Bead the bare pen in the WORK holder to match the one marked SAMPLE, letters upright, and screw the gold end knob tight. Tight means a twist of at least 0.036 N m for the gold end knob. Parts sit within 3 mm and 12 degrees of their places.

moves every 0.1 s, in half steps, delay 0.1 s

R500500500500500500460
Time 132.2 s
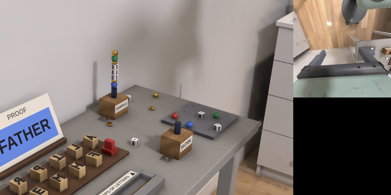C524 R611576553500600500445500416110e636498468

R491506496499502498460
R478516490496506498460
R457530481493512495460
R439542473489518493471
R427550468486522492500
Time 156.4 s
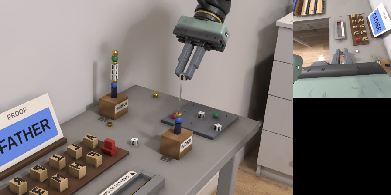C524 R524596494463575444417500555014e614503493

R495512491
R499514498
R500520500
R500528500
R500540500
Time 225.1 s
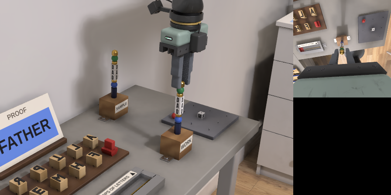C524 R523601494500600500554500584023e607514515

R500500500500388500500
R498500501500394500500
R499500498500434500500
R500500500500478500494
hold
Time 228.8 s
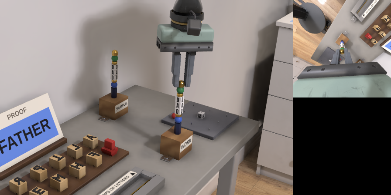C524 R523601494500600500400500493014e605504485

R500502500500612500500e500500496
R500502500500612500500
R500502500500606500500
R500502500500566500500
R500502500500522500500
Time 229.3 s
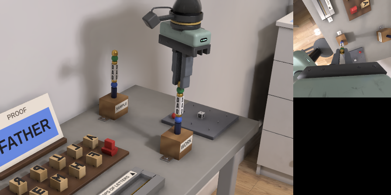C524 R523601494500600500446500584014e604504482

hold
R500502500500500500500
R500502500500500500510
R500502500500500500509
hold
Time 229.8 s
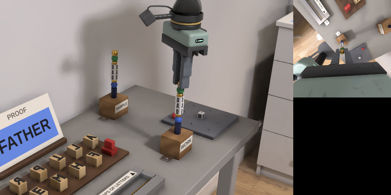C524 R523601494500600500455500589023e604504482

hold
R500500500500492500500
R500500500501452502500
R500500500501408502500
R500500500500390500500
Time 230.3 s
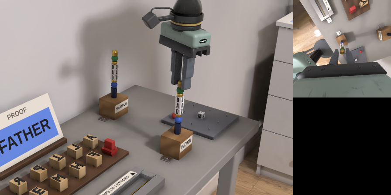C524 R523601494500600500434500575023e604504482

R500500500500388500500
R500500500500386500500
R500500500500386500500
R500500500500386500500
R500500500500386500500e503502521
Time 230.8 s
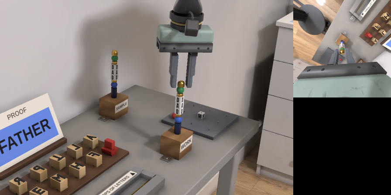C524 R523602494500600500403500476023e605504485

R500500500500388500500
R501500502500388500500
R502500499500386500500
R500500500500386500500
R499500503500386500500
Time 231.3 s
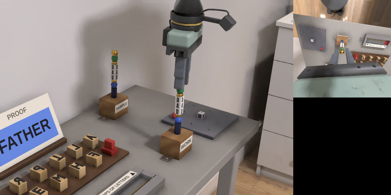C524 R524601494500600500476500403023e606505490

R500500500500388500500
R500500500500388500500e502506529
R500500500500386500500
R499500503500386500500
R500500500500388500500
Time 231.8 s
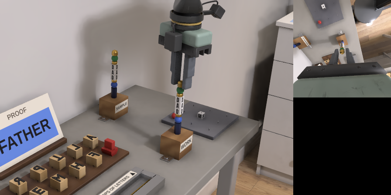C524 R523601494500600500575500433023e606506497

R500500500500388500500
R500500500500386500500e504514539
R500500500500386500500
R500500500498388501500
R499500498498388501500
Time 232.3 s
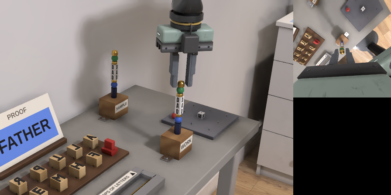C524 R523601494500600500594500535023e607510506

R500500500501386502500
R500500500501386502500e498532557
R500500500500388500500
R498502501500388500500
R499500498500394500500
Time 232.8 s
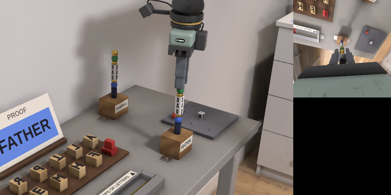C524 R523601494500600500513500599023e606517520

R500500500500436500500
R500500500500478500494
hold
R500500500500500500494
hold
